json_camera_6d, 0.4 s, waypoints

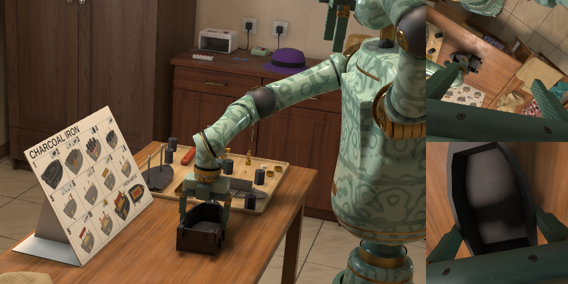R -24 204 1817, -7 94 32, 97 14 -19, 100. L 253 -214 1497, -11 93 34, 0 34 -94, 110. Base. Camera 1635, 6 -94 -33
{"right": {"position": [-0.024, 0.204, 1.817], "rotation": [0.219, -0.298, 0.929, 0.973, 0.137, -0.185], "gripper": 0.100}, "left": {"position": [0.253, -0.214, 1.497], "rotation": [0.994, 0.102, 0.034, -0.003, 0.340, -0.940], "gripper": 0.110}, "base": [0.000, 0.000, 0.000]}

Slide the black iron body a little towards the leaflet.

{"right": {"position": [-0.038, 0.192, 1.843], "rotation": [0.002, -0.325, 0.946, 0.997, 0.070, 0.022], "gripper": 0.085}, "left": {"position": [0.253, -0.215, 1.498], "rotation": [0.994, 0.102, 0.034, -0.003, 0.339, -0.941], "gripper": 0.110}, "base": [0.000, 0.000, 0.000]}
